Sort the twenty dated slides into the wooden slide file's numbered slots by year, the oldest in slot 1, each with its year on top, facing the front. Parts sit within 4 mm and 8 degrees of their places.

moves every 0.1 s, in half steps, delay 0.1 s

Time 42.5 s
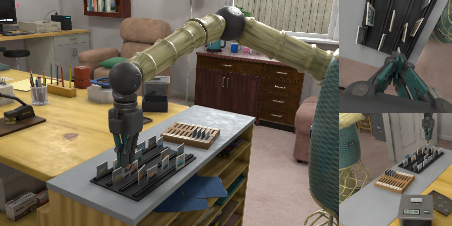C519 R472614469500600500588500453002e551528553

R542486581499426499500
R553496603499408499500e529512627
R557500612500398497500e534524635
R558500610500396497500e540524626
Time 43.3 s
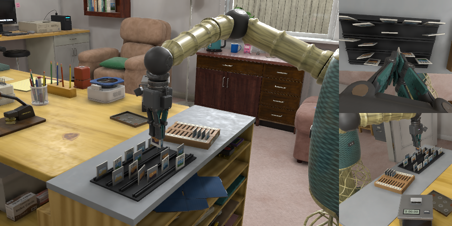C519 R494611510500600499566500575002e567532599

R555500608499400499500
R553500603500404497500e566536596
R552500599500406497500
R551502601499406499500
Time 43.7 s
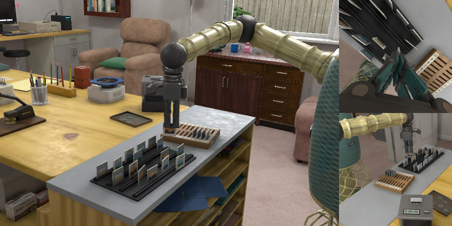C519 R506611533501600499499501600002e581538621

R552502599499408499500
R551504598499408499500
R548508592499410499500e575540566
R548518592499412499500
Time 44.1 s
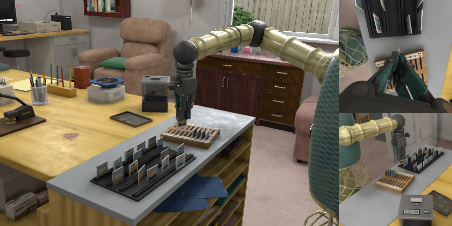C519 R518612556502600498429502571002e602547642

R539522578499428499500
R524518548499454499500
R509510517501480499500
R501504501
